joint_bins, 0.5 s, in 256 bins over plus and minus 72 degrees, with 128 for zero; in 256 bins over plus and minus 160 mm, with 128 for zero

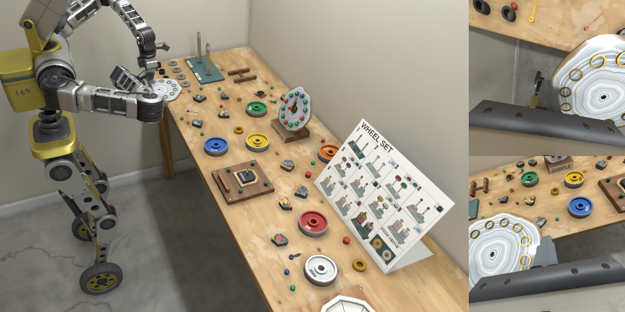R joints 85 33 -99 135 -145 100 104, 411 -104 160, 71 -8 -70, -7 -100 5, 0. L joints 112 27 -117 107 -75 73 74, 405 99 154, -1 6 -100, 2 -100 -6, 0. Torso joints 469. Base. Camera 133 -1456 1088, 30 68 -66, 92 -38 2

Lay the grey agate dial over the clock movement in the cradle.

128 128 128 128 128 128 128 2 128 128 128 128 128 128 128 0 128 62 128 128
